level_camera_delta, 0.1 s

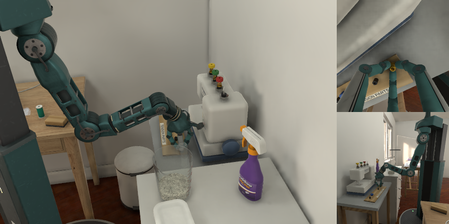R 8 883 1139, 7 100 1, -84 6 -54, 15, tips 0 -15 153, 13 8 153, -15 9 153. Base. Camera 909, -3 53 85, 100 5 0

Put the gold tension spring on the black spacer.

R501501499500500500485t500508497i490494495m509495495 B500500500
